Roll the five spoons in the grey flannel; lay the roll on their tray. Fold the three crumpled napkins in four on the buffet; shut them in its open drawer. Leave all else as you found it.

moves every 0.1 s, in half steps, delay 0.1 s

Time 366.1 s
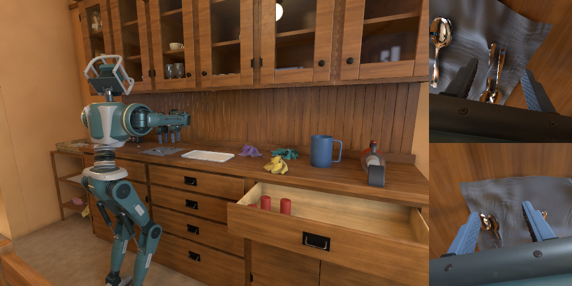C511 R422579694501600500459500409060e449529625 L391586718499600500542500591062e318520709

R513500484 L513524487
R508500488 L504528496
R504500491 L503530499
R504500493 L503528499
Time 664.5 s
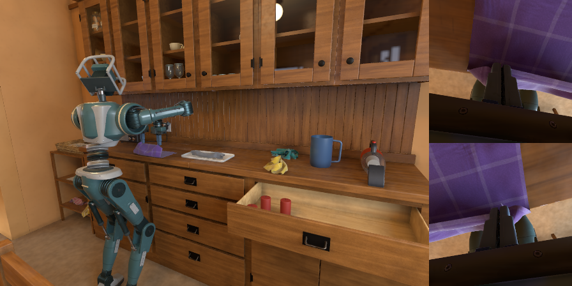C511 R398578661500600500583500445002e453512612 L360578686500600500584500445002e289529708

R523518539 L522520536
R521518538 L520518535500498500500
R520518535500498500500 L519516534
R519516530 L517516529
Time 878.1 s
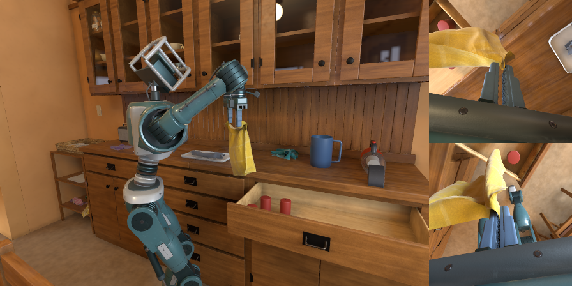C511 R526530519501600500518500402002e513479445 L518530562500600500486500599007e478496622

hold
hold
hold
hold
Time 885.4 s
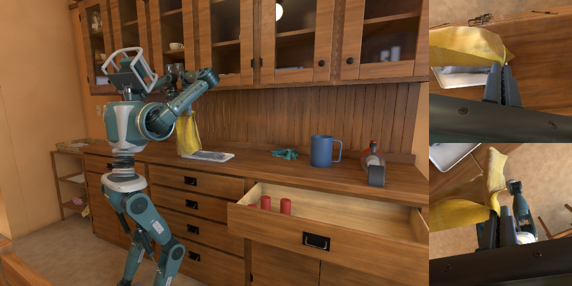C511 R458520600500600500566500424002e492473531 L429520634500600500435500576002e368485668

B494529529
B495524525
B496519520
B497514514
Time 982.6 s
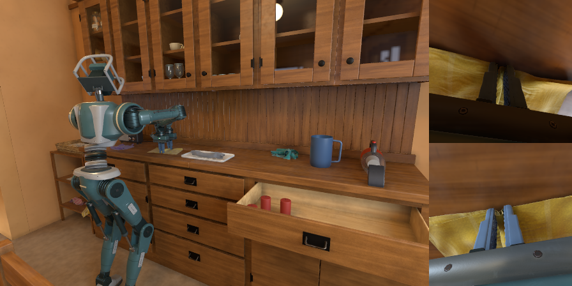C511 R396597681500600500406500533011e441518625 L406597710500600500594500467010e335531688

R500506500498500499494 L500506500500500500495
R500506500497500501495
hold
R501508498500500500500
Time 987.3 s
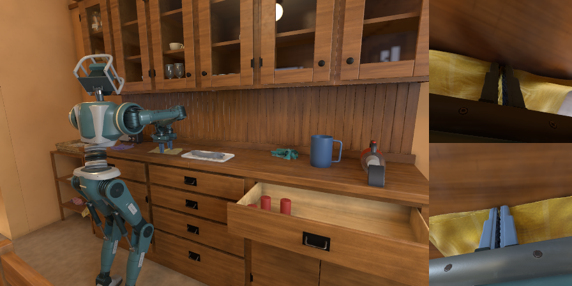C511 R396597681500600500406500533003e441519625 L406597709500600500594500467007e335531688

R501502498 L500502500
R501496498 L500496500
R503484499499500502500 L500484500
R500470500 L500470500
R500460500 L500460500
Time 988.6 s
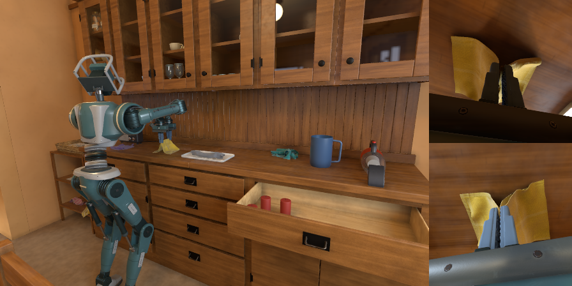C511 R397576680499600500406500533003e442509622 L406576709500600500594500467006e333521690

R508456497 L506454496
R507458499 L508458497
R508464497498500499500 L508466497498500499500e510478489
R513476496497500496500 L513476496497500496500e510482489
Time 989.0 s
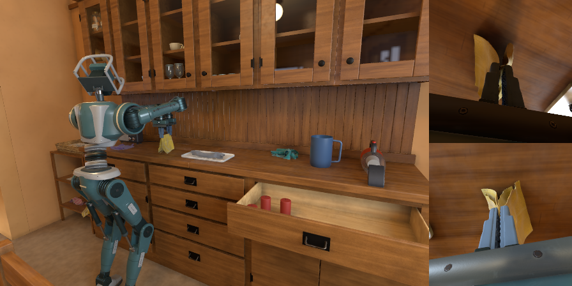C511 R398567680499600500406499533003e443505620 L407567709500600500594500467006e335516688

R521488493497500492500 L520488492496500494500
R530494490496500489500e502486492 L530494490496500489500
R530498488496500489500e502486492 L532498489497500487500
R524500492496500491500 L524500492498500490500
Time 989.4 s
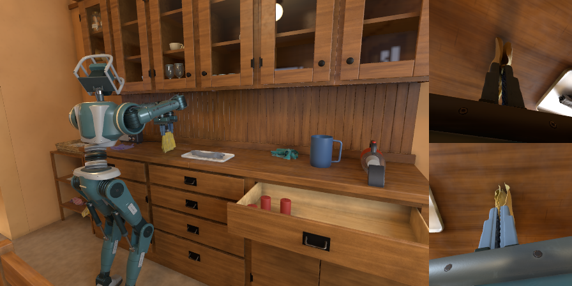C511 R402563679504600498406505533003e443502619 L411563707505600498594495467003e337514686

R516500495497500492500 L516500495498500495500
hold
hold
R500500500 L500500500
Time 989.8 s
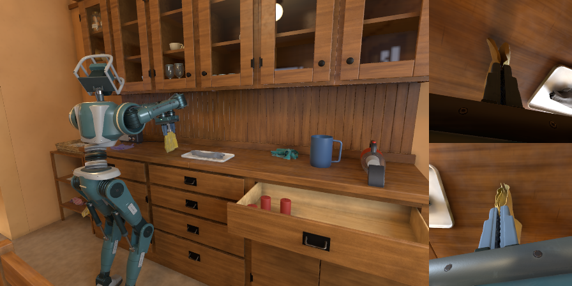C511 R406563677510599496406511533003e443500618 L415563706509600496594490467003e339515684

hold
hold
hold
hold
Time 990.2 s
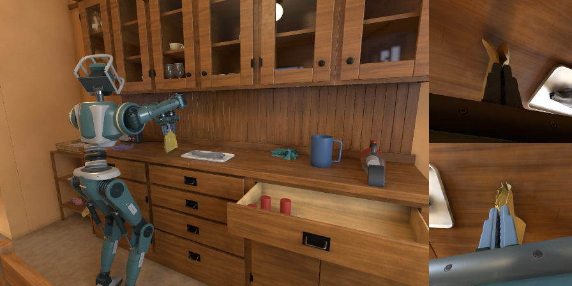C511 R406563677510599496406511533003e443500618 L415563706509600496594490467003e339515684

hold
hold
hold
hold
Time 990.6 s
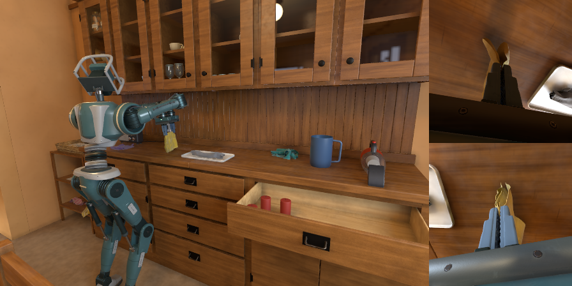C511 R406563677510599496406511533003e443500618 L415563706509600497594490467003e339515684

hold
hold
hold
hold
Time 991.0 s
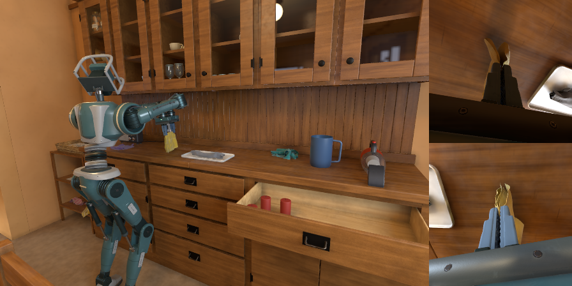C511 R406563677510599496406511533003e443500618 L415563706509600497594490467003e339515684

hold
hold
hold
hold
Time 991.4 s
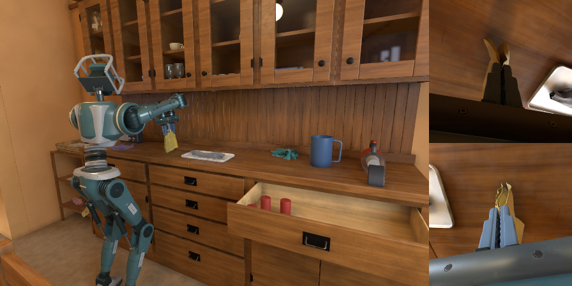C511 R406563677510599496406511533003e443500618 L415563706509600497594490467003e339515684

hold
hold
hold
hold
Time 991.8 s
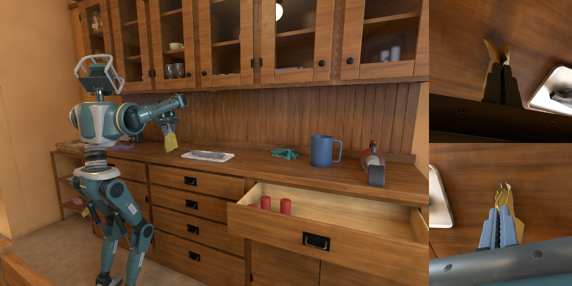C511 R406563677510599496406511533003e443500618 L415563706509600497594490467003e339515684

hold
R505500498499500497500 L506500496497500496500
R513500496498500495500 L514500494497500492500
R525498490496500489500 L527500491497502487500
R536498487495500484500 L535498488495502484500
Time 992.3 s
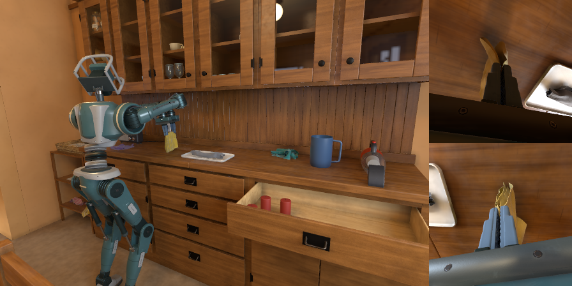C511 R408563677512599495407513533003e443500618 L417563705513599495593486467003e339515684

R538498488494500481500 L538498486494500481500
R533500488494500481500 L535500488494500481500
R516500495494500481500 L518502496494500481500
R500502500495500479500 L500502500493500479500
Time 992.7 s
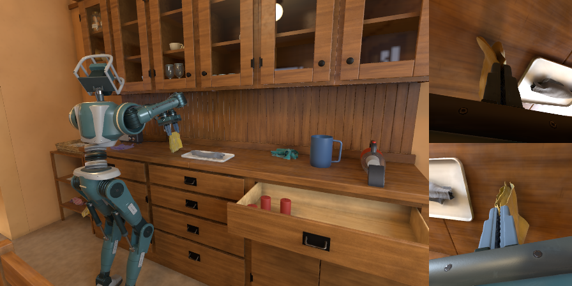C511 R415563674525596491409527532003e443498617 L425563702526596491590472467003e340517684

R488504505492500476500 L487504504490500475500
R480504508491500473500 L480506508490500475500e427526551
R470506510493500483500 L470506510493500483500
R462508512 L462506512
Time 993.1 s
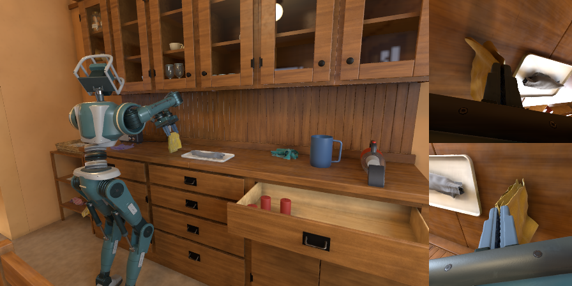C511 R412564675542590485415544530003e436497625 L422564704542589485584455470003e328522694

R455510513500500500500 L457508514
R452510516 L453510517500500500500
R449510517e461502529 L450512520
R449512517 L449514517
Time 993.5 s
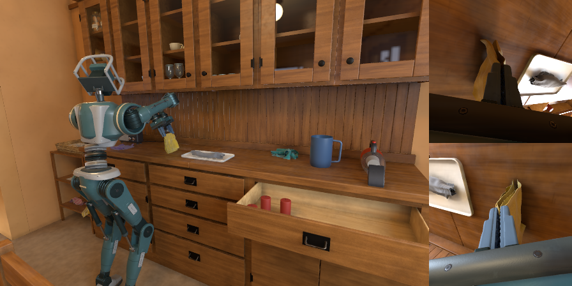C511 R402566678542589485416545530003e429498631 L412566707543589485584454470003e316525700

R451514518 L452514516
R452516516 L453516517
R452516516 L451518518e453506512
R453518517 L451520518502500501500e454506511
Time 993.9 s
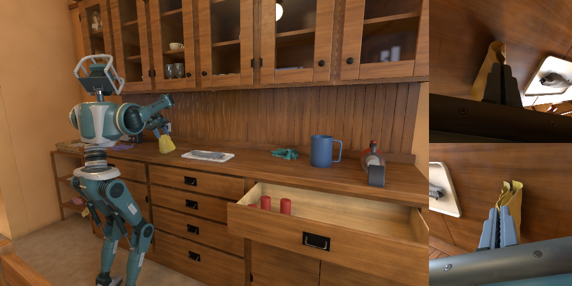C511 R392569682542589485416545530003e420500638 L401569711543589484584454470003e306528703

R453520517501500503500 L453520517501500503500e456506507
R453522517 L453522517501500503500
R453524517502500505500 L453526517502500505500
R454528515504500506500 L454528515501500507500
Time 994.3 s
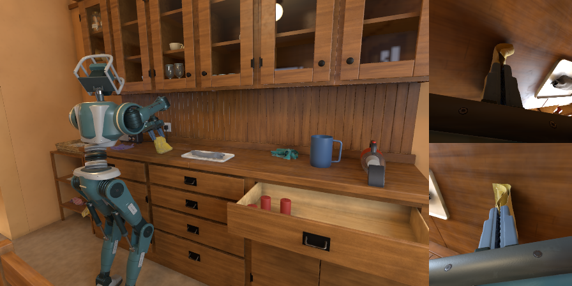C511 R381573686541590485415543530003e412504643 L391574715542590485584455470003e296529705

R456528516504500506500 L456530516503500508500
R454530515503500508500 L456530516503500508500
R454532515504500511500 L456532516504500511500
R457534514504500513500 L456534516504500513500
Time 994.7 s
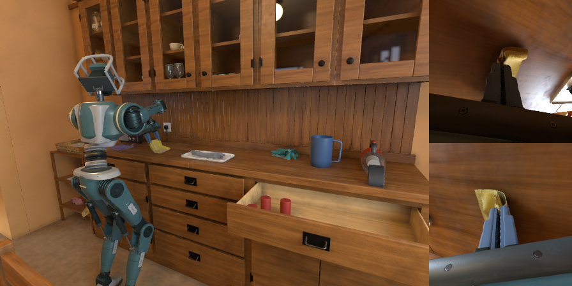C511 R372580689536593487413538531003e405509646 L381580718537592487587461469003e289531706

R459534515506500514500 L457536514505500516500
R459536515507500517500 L458536517505500516500e487496500
R456536516506498519500 L459536515505500516500
R457534514506500519500 L459534515507500517500
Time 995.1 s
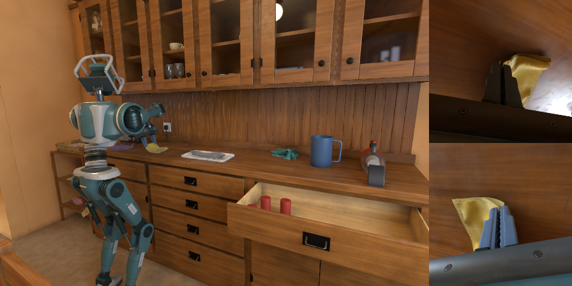C511 R362587693525596491409526532003e402514647 L372588721526596491591473468003e286532706

R461530512505500516500 L462530514505500516500
R468524511505500512500 L467522512504500513500
R478516509504500509500 L476516508504500509500
R486508506 L485510504502500505500
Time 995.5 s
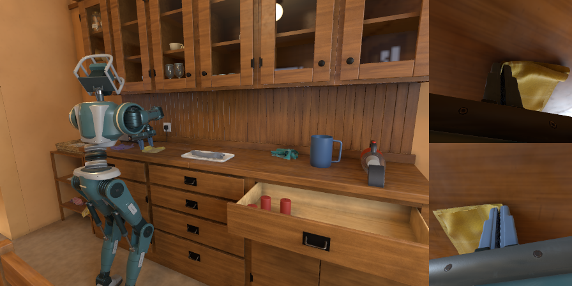C511 R355593695515599495407515533003e400520648 L364594724515599495593484467003e284532706

R492504503501500503500 L492508503
hold
hold
hold
R500500500500500500510 L499504502501500503509
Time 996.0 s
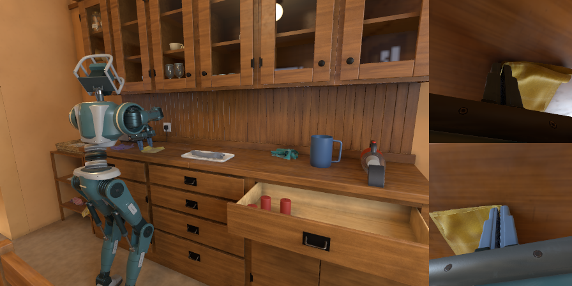C511 R353594696513599496407513533003e399521648 L363594724514599495593485467003e284532706

R499500502500500500517 L497502501501500503517
R496500503 L497498501500500500500
R492498503500500500514 L492496503501500498512
R487498503 L489496504
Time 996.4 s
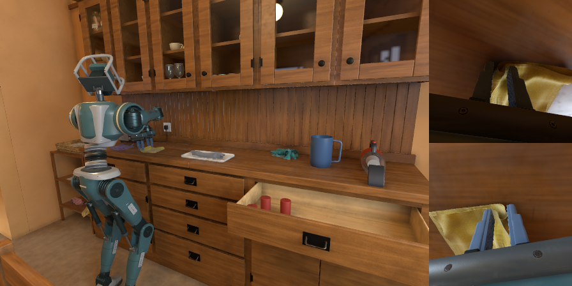C511 R353594696513599496407513533020e399521648 L362594725513599495593486467020e283532706

R487500504500500500511 L487498504500500500511
R487500504 L483500507
R484500505500500500505 L480500508500500500505
R481500506 L479500507
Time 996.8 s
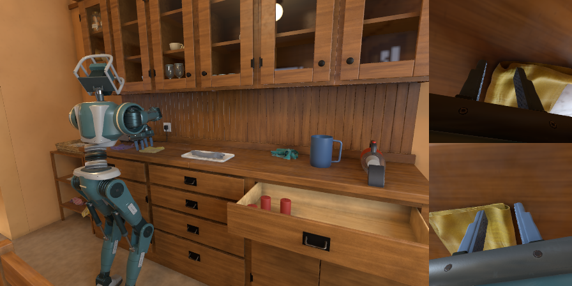C511 R350594697513599496407514533040e396521649 L359594726514599496593486467040e281532706

R481500506 L479500507
R481500506 L479500507
R483500507 L479500507
R487494504 L484494505
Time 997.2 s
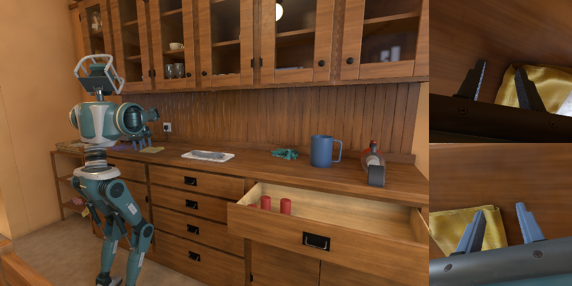C511 R346594698513599496407514533044e391522649 L355594727514599496593486467044e277532705

R492486503 L489486504
R499472502 L495472502
R505458498 L500462500e501480503
R516446495 L508450497e507474504
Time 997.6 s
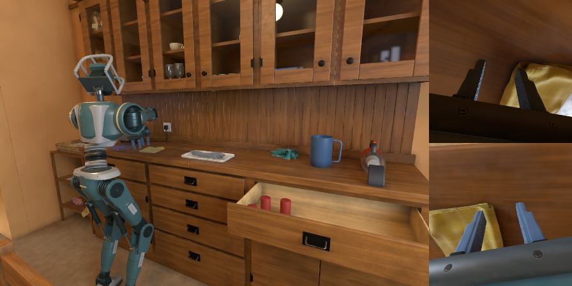C511 R344590699513599496407514533044e389521649 L352591728514599496593486467044e274530705

R524444492 L512444495e507472504
R524454492 L512454495
R520468492 L508470497
R513484496 L505484498
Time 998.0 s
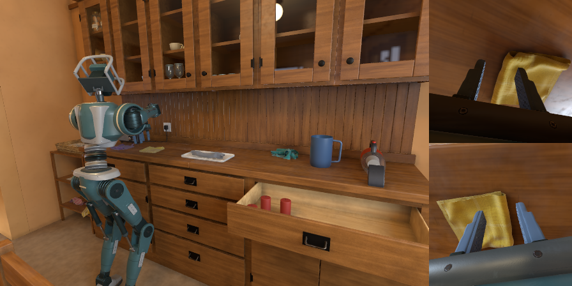C511 R348579698513599496407513533044e395514648 L354580728514599496593486467044e275525706

hold
hold
hold
hold
hold
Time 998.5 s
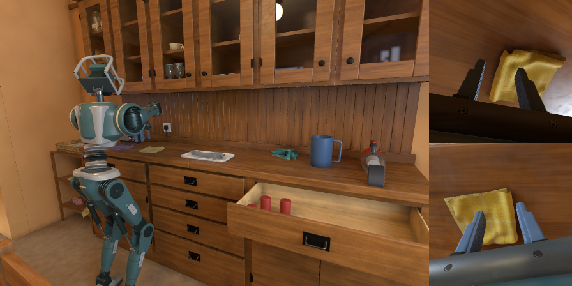C511 R350577697513599496407513533044e397513648 L355578727514599496593486467044e276524706

R498502499
hold
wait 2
R504498497 L501500498500500500536
R511498492499500502500 L502500496
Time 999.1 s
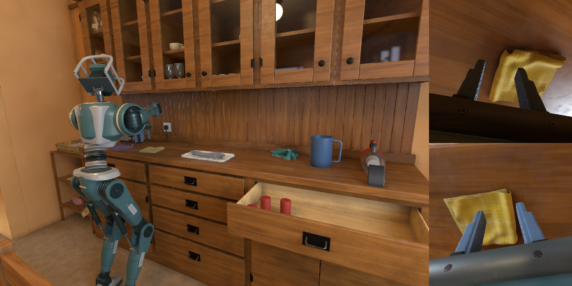C511 R350578697513599496407513533044e397513648 L355578727514599496593486467044e276524706

R519496485501500503500 L504500493499500502500
R525494477503502504500 L507502490
R533490470502502505500e555482485 L509502487501500503500
R541490463501502507500 L509502482503500504500
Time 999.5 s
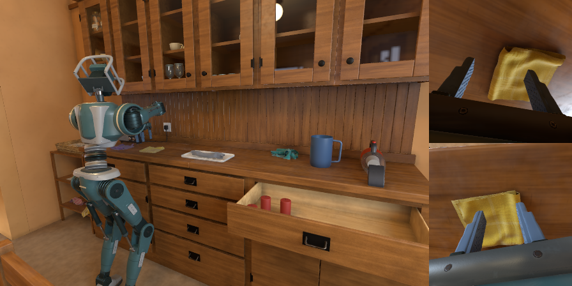C511 R354577693510599497407511534044e403512647 L356578726513599495593486467077e277524706

R551490456503504508500 L511502479502500505500
R559488449503504508500 L513504475502500505500
R565484443503504508500 L515502474502500505500
R567484438502504510500 L517502471502500505500
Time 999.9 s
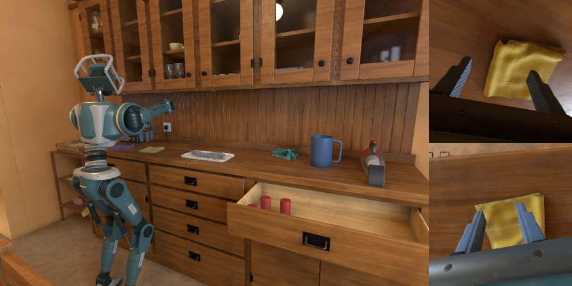C511 R366574683504600499407505536044e420509640 L358579721509600497594490467080e279524706

R569484434501506507500 L520506470502500505500
R570486432500506504500 L522512469502500505500
R570486432499508502500e568486427 L524518470501500507500
R568486431498508499500 L526518471
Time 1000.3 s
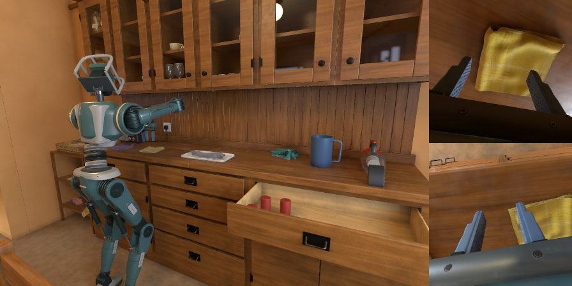C511 R380571668499600500408499540044e439507626 L363581714505600498594495467080e284524706

R568486431498508499500 L526518471500500504500
R566488435498508499500 L526518471502500505500
R559488440498506499500 L524518474
R551490447500506500500 L519518480501500503500
